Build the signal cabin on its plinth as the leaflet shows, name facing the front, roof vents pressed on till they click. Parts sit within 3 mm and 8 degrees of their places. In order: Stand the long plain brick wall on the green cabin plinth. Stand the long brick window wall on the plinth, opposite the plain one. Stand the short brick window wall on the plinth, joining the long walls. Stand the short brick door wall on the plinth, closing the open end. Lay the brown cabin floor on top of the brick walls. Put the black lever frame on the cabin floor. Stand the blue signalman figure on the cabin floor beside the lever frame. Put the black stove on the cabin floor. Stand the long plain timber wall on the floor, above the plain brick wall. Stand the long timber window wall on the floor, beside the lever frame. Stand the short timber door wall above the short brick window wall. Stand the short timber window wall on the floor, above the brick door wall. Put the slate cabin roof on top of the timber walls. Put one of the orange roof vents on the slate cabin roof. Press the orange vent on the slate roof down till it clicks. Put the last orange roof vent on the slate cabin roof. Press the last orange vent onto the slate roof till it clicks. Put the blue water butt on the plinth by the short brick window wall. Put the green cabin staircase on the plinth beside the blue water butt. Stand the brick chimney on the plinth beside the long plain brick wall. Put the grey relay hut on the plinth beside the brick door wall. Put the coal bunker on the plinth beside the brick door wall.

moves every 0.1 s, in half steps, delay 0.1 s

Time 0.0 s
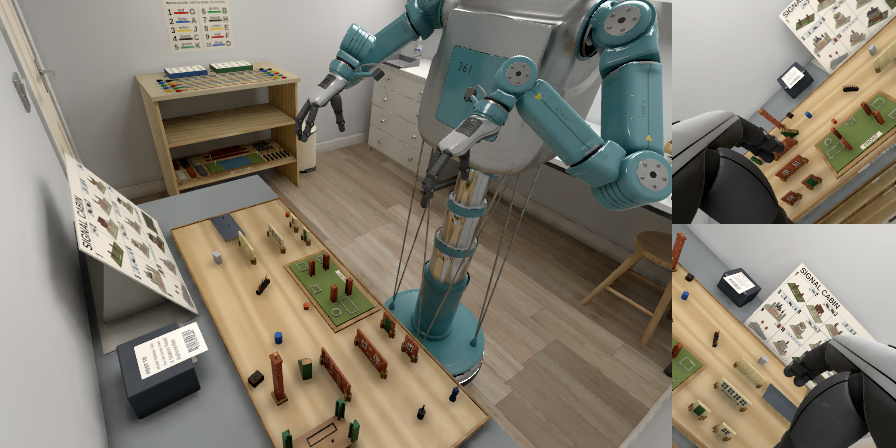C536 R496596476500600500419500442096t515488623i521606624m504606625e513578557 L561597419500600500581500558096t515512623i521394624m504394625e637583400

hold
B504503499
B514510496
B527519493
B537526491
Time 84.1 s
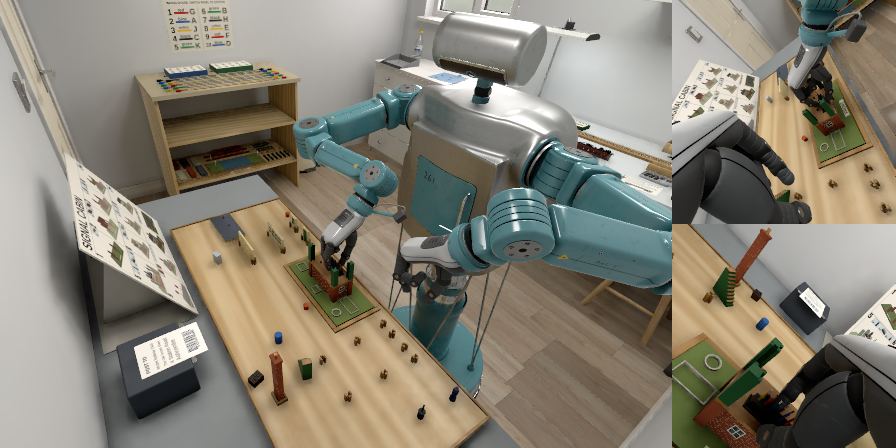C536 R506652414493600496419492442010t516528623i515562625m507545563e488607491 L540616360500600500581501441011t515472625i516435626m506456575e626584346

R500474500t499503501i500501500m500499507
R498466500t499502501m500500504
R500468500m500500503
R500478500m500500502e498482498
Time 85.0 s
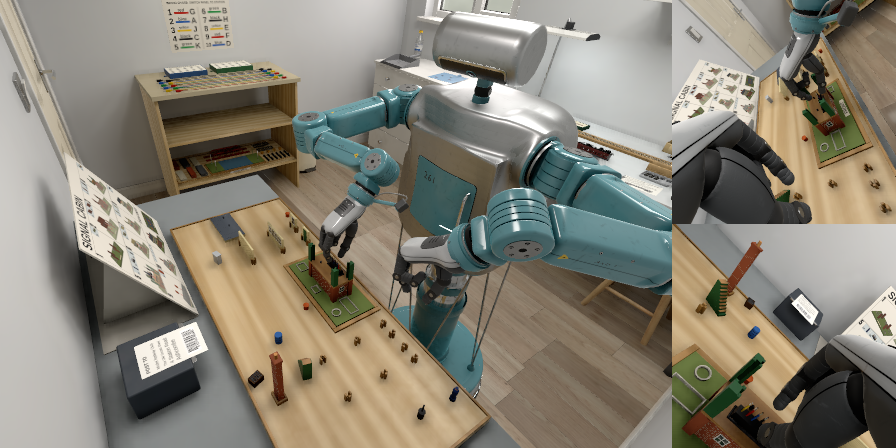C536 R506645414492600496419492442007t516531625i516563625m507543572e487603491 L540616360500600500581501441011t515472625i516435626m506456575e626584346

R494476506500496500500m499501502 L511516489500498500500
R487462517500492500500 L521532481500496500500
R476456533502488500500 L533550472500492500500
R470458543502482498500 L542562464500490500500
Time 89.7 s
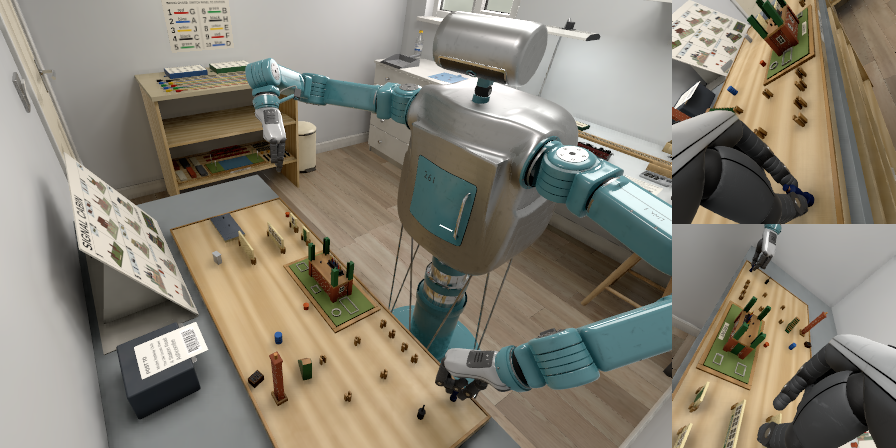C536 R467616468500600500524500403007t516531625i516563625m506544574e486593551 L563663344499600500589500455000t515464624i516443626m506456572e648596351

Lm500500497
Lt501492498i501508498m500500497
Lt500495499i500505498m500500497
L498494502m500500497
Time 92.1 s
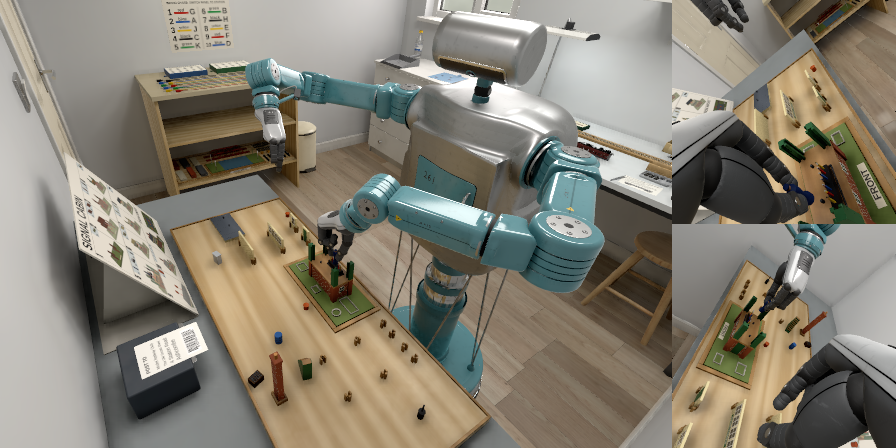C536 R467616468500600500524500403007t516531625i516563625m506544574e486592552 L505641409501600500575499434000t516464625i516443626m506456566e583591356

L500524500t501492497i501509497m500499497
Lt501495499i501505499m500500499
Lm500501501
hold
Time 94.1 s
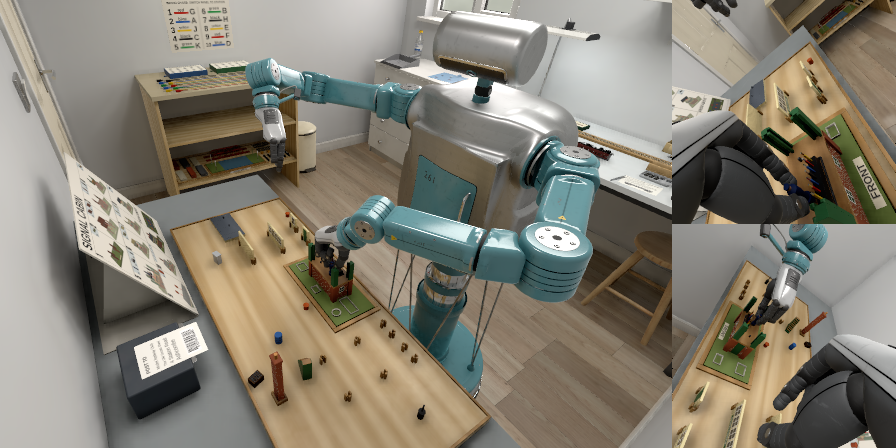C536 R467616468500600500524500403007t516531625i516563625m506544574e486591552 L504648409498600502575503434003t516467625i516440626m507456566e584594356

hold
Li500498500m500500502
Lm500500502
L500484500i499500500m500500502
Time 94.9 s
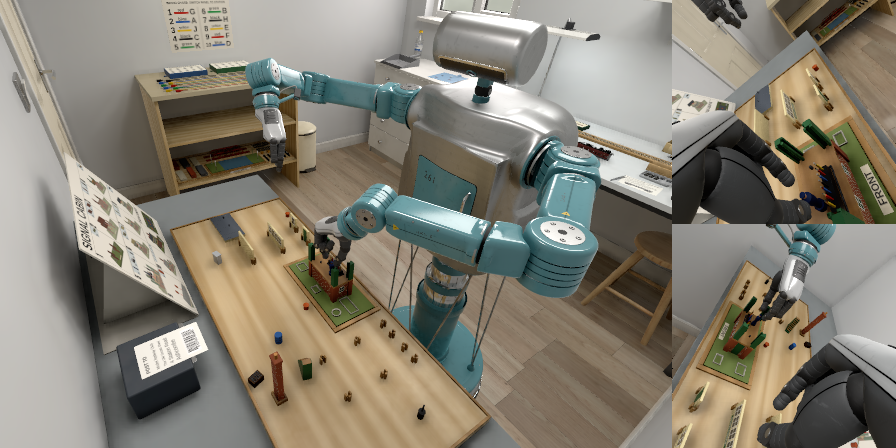C536 R467616468500600500524500403007t516531625i516563625m506544574e486591552 L504640409498600502575503434008t516470625i515437626m507456571e584590356

L500488500m500500502
Lm499500502
Lm499500502
hold
L504498494t499502500i500498500m500500501
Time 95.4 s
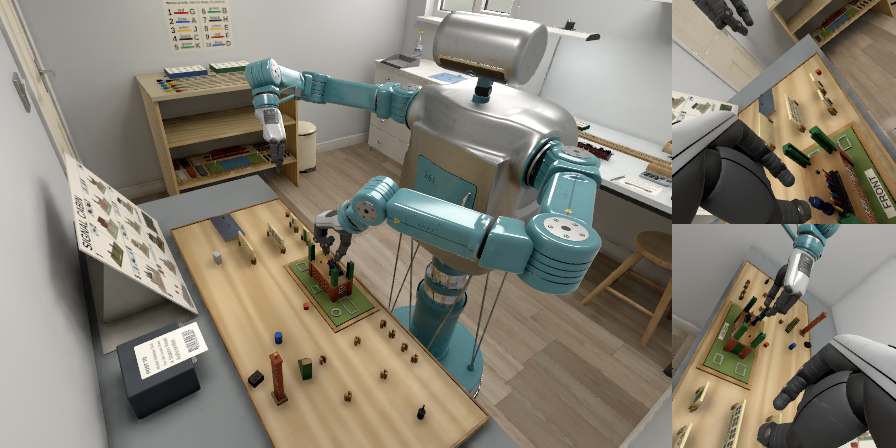C536 R467616468500600500524500403007t516531625i516563625m506544574e486591552 L504638409498600502575503434008t516470625i515437626m506457574e584590356

L511490481500496500500
L520488465500492500500e531488484
L526494455500484500500e541486480
L528502451500476500500
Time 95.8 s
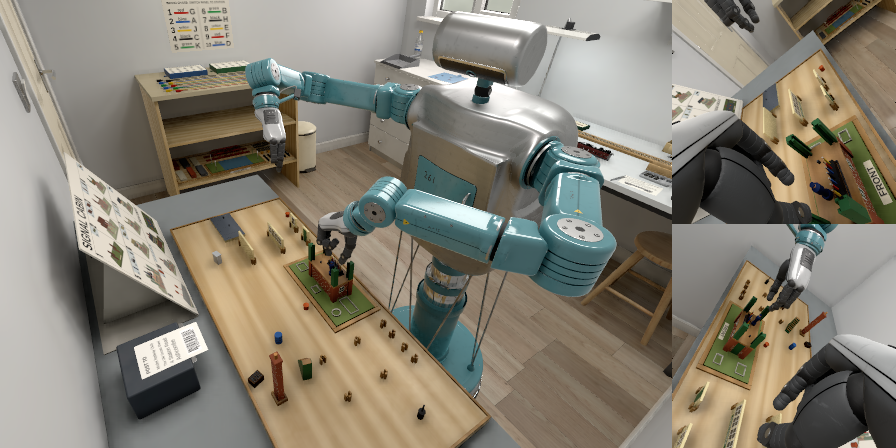C536 R467616468500600500524500403007t516531625i516563625m506544574e486592552 L507637402498600502579503439011t515472625i515435626m506457574e590588353

L528504453500470500500
L528510451500464498500
L535514440500462498500
L542516428500462498500
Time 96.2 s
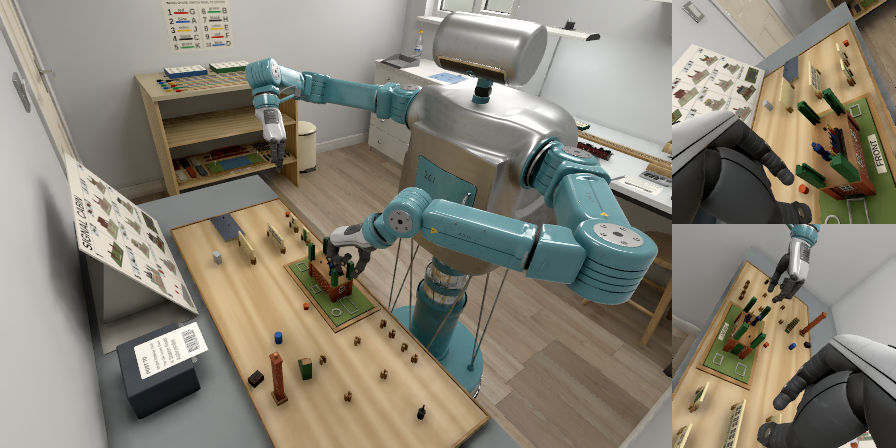C536 R467616468500600500524500403007t516531625i516563625m506544574e486592552 L514638391498600501592502460011t515472625i515435626m506457574e601587349

L546518422500462498500
L546520420498462498500e571504487
L546520420498462500500e571502491
L546518420500462500500e568504495
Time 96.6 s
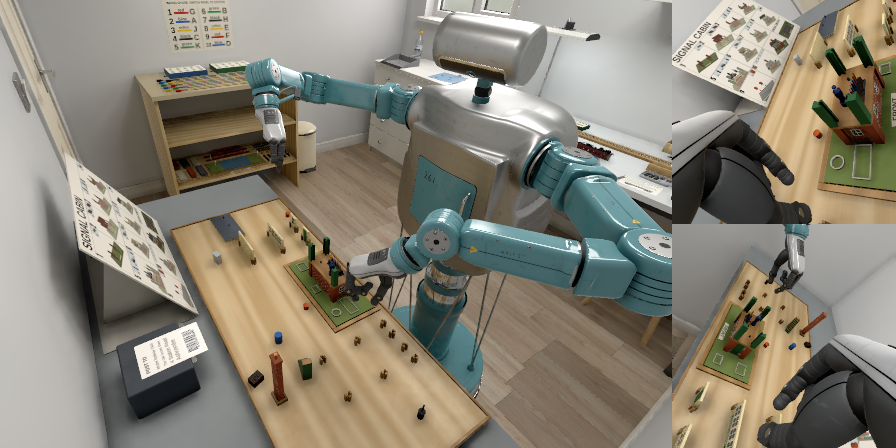C536 R467616468500600500524500403007t516531625i516563625m506544574e486592552 L523642375498600500599502487011t515472625i515435626m506457574e616588346

L546518420500462498500
L546518422500462498500
L546520422500462498500
L546518420498462498500
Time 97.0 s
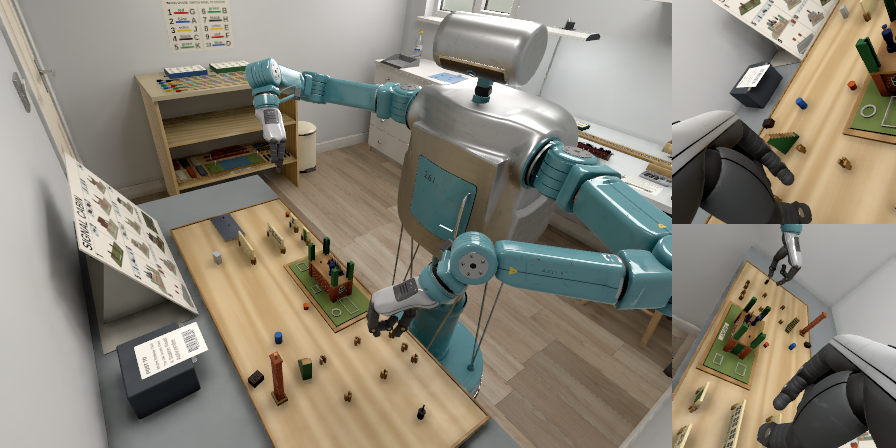C536 R467616468500600500524500403007t516531625i516563625m506544574e486592552 L533646358499600501599501515011t515472625i515435626m506457574e629590346

L544518422498462498500
L539516432500462500500
L533514446500464500500
L528512453500466498500
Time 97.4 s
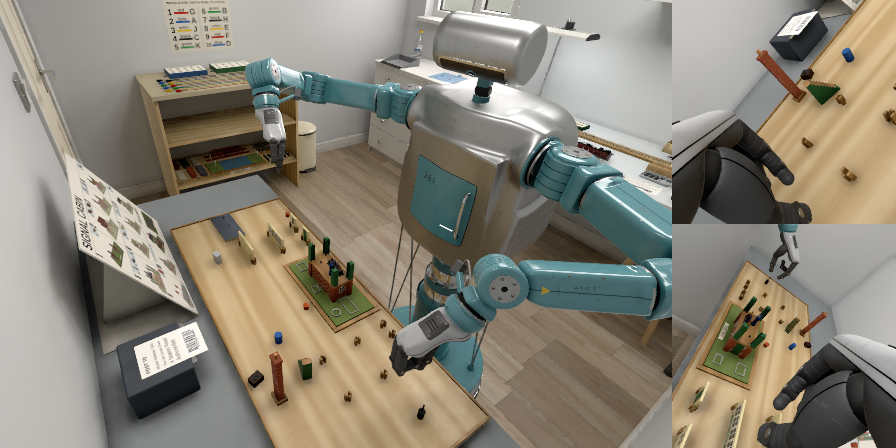C536 R467616468500600500524500403007t516531625i516563625m506544574e486592552 L542650344499600500591501541011t515472625i515435626m506457574e637592347

L526514451500472498500
L526520451500480500500
L524524459498488500500
L517522473
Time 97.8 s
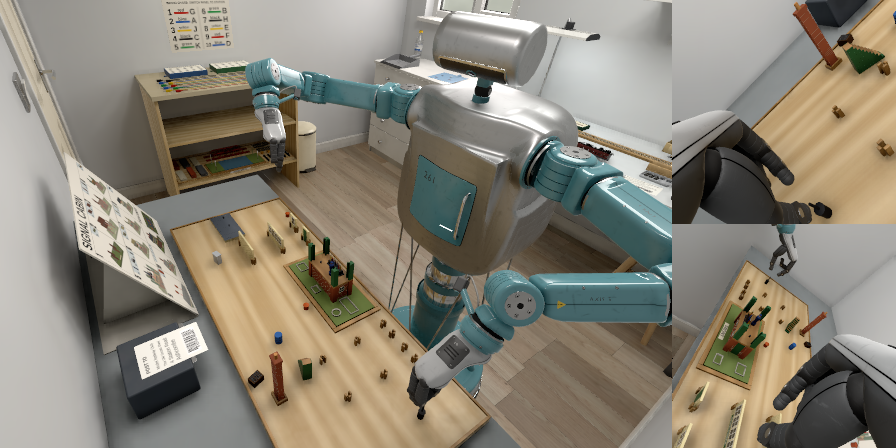C536 R467616468500600500524500403007t516531625i516563625m506544574e486592552 L547654334500600500584500555011t515472625i515435626m506457574e640593348

L507512486
L502504496500500500500
hold
hold
L496512508
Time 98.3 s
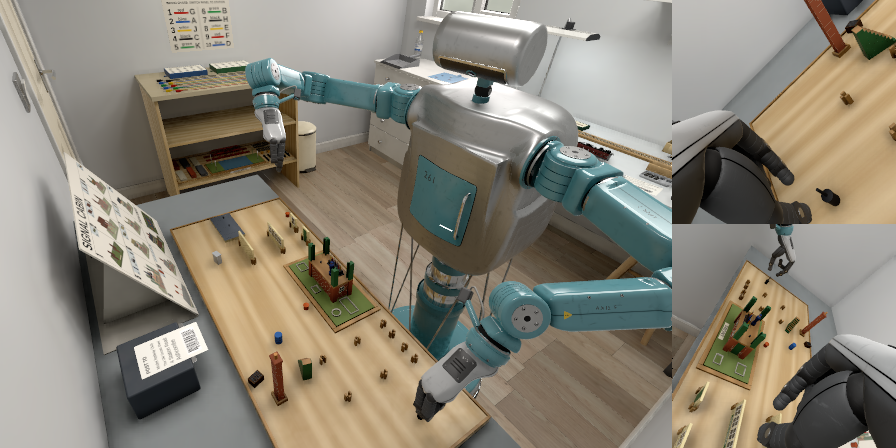C536 R467616468500600500524500403007t516531625i516563625m506544574e486592552 L548655332500600500583500555011t515472625i515435626m506457574e641594348

L491524514
L491536518e484500495
L493540516e484506497
L496536508e488506497
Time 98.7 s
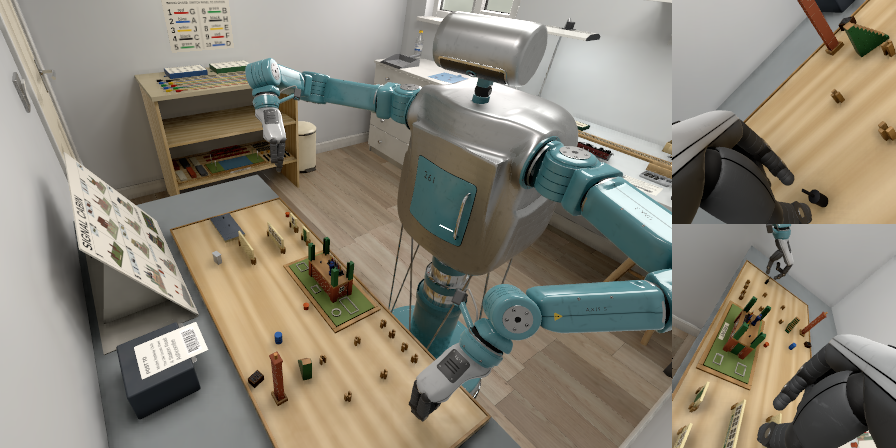C536 R467616468500600500524500403007t516531625i516563625m506544574e486592552 L547661335500600500583500555011t515472625i515435626m506457574e638595347

L500530504e492510500
L500516500e496506500
L500506500
hold
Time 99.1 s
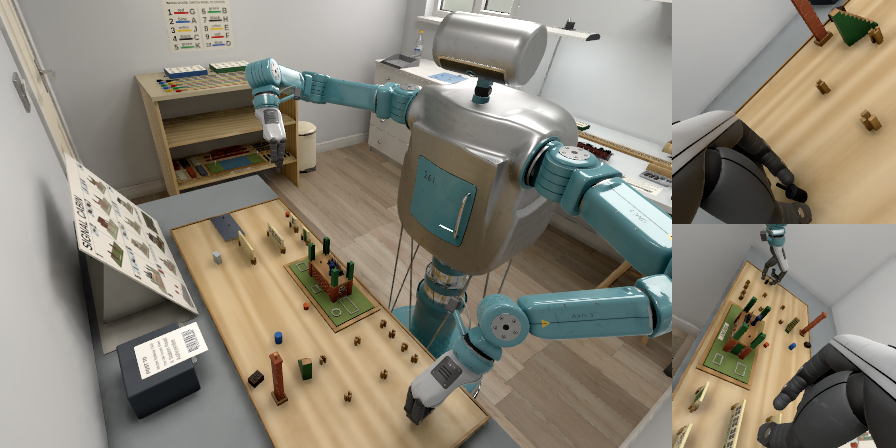C536 R467616468500600500524500403007t516531625i516563625m506544574e486591552 L546666336500600500583500555011t515472625i515435626m506457574e637596347

Lt500495500i500504500
Lt500493500i500506500
Li500506500
Lt500494500i501506500
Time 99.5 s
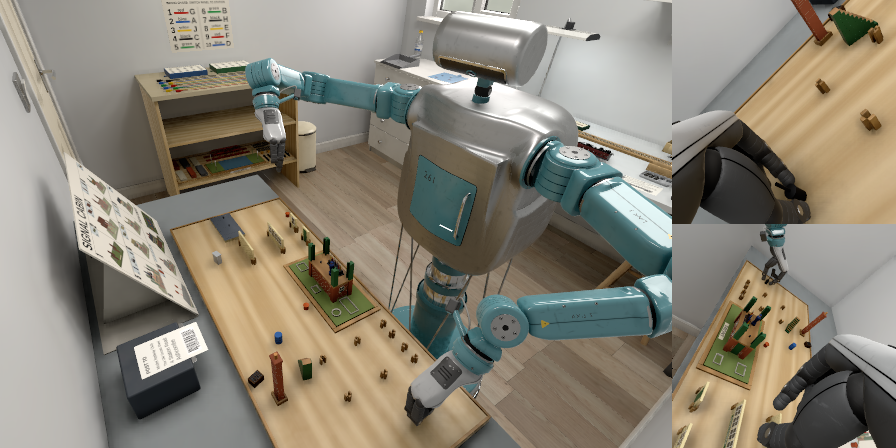C536 R467616468500600500524500403007t516531625i516563625m506544574e486592552 L546666336500600500583500555004t515467625i515439626m506457574e637596347

Lt500494500i501507500
Lt501496498i501505498
Lt501492497i501508497m500500497
Lt502489495i502511495
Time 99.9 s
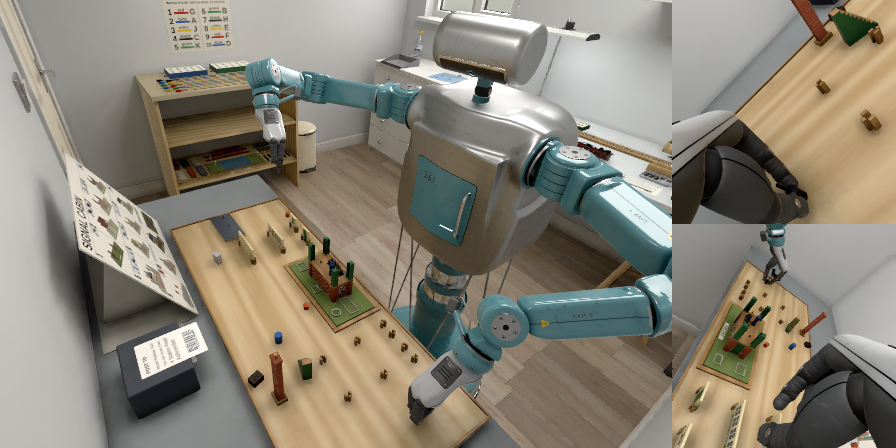C536 R467616468500600500524500403007t516531625i516563625m506544574e486592552 L546666336500600500583500555001t515466625i516442626m506457574e637596347

Lt501489496m500500497
Lt501488496i502511496m500500497
Lm500500497
Lt500489497m500500497
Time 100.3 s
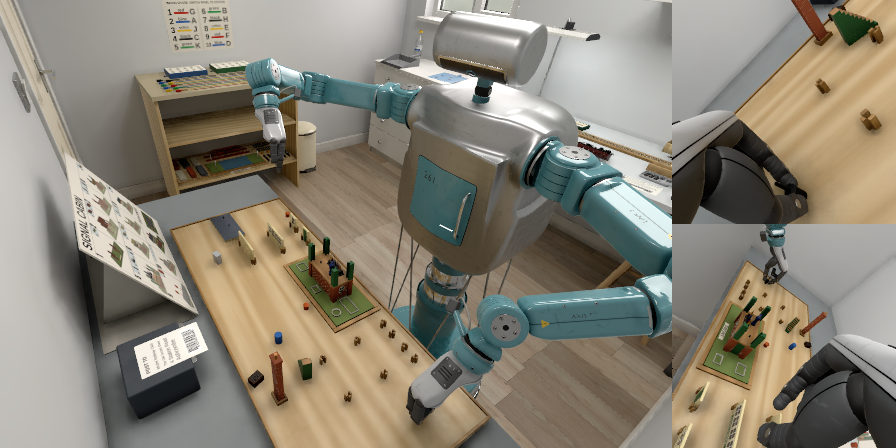C536 R467616468500600500524500403007t516531625i516563625m506544574e486592552 L546666336500600500583500555000t516465624i516442625m506456570e637596347

hold
Lm500500497
L500488500
L498468502
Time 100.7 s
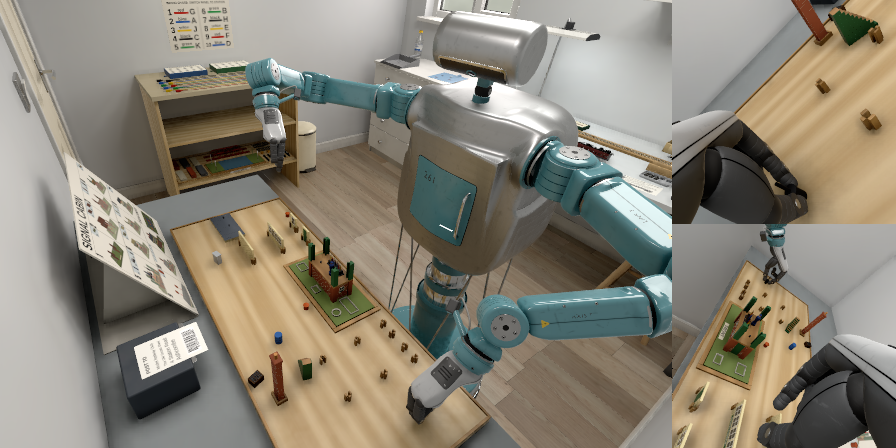C536 R467616468500600500524500403007t516531625i516563625m506544574e486592552 L546666336500600500583500555000t515465624i516442625m506456567e637595347

L489446517t501489497m500500497
L476432543
L461434566
L452448582m500499498
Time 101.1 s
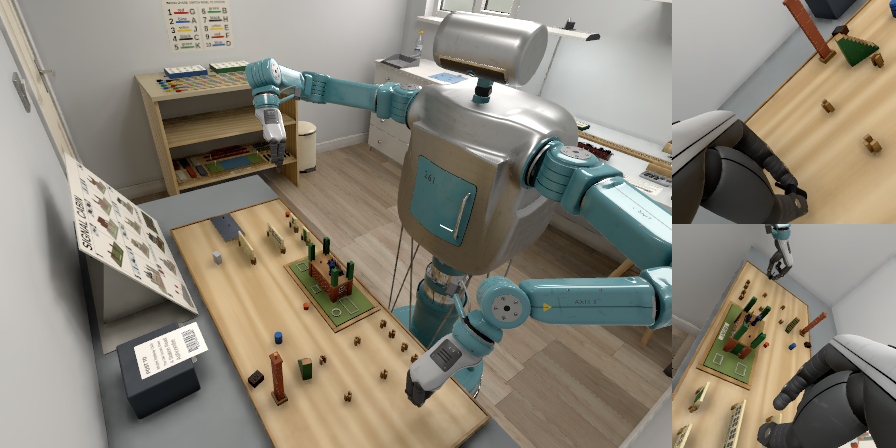C536 R467616468500600500524500403007t516531625i516563625m506544574e486592552 L543654341499600500583501555000t515465624i516442625m506456564e634593347

L445464591e426484492
L445470593e416482496
L443472595e410484500
L443474595e404488507
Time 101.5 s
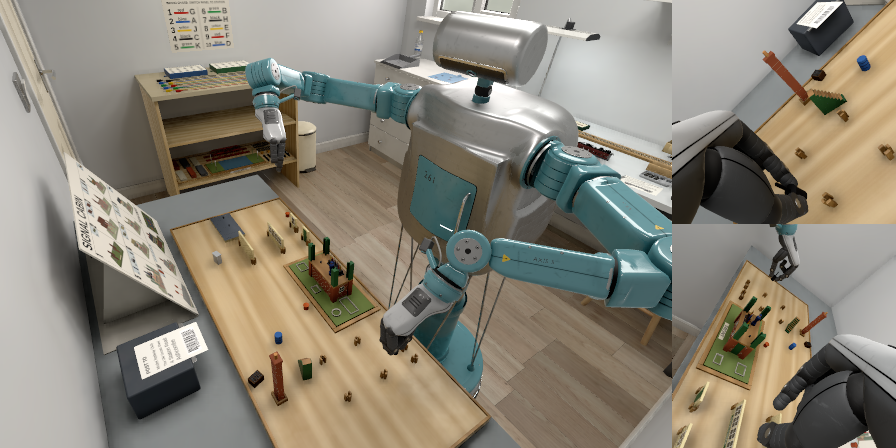C536 R467616468500600500524500403007t516531625i516563625m506544574e486592552 L532646360500600500583500555001t515465624i516442625m506455563e618590346

L443474595e399486515
L445474595e401484521
L445476595e396484531
L445476595e398484539
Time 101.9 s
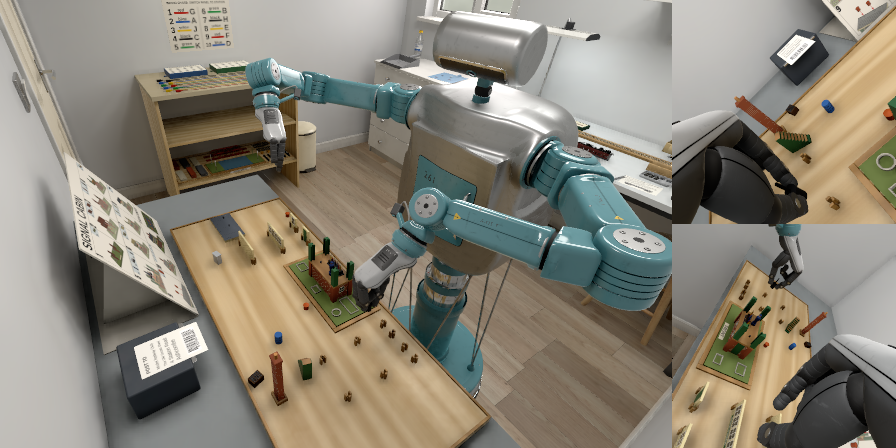C536 R467616468500600500524500403007t516531625i516563625m506544574e486592552 L520641380500600500583500555001t515465624i516442625m506455562e597586350

L443474595e402480547
L445474595
L445480595
L443490595
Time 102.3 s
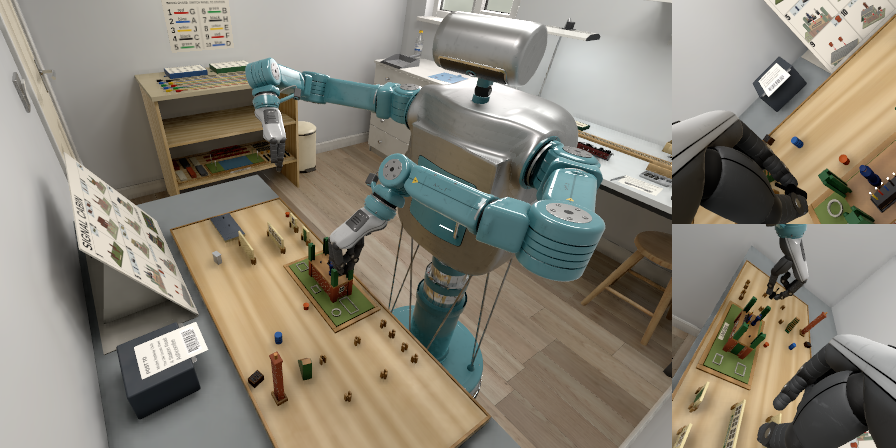C536 R467616468500600500524500403007t516531625i516563625m506544574e486591552 L509635401500600500583500555001t515465624i516442625m506455562e576583361

L450516586
L460550570e443524553
L474568545e462532538
L487562521e481532519
